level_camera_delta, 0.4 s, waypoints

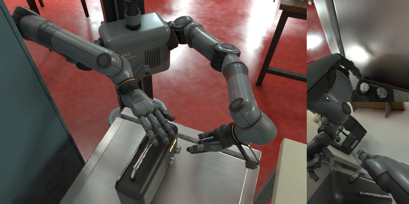R -22 649 444, 24 89 -39, 45 -46 -77, 27, tips 58 103 74, 33 140 100, 6 153 101, -22 144 97. L 97 723 423, -95 31 -3, -25 -82 -52, 23, tips 17 -19 123, 26 -73 125, 6 -44 75, -13 -41 67. Camera 806, -3 76 65, 100 4 0

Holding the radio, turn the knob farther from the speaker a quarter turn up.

R505505497500500500500i501503497m500500500r500499500 L493500497505494504501t500500500i500500500m500500499r500500500
